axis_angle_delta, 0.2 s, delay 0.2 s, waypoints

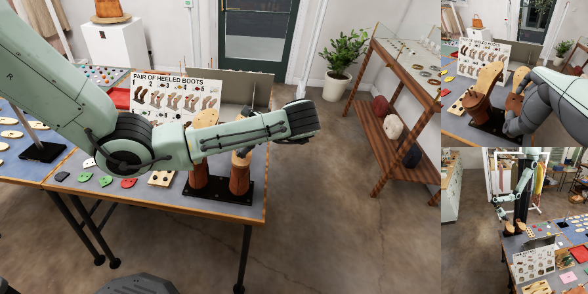R 444 -351 251, -4 49 -87, 100 7 0, 31, tips 22 22 133, 21 90 134, 8 54 76, -13 51 68. Base. Camera -103 -450 714, 73 21 -65, 29 -96 1

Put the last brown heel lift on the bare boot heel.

position: 0.0 0.0 -0.4; rotation: -0.48 -0.66 0.58 0.9; gripper: 1.5; thumb: 0.0 0.7 -0.2; index: 0.1 -0.7 -0.2; middle: 0.0 0.0 0.0; ring: 0.0 0.0 0.1
base: -0.1 0.0 0.0
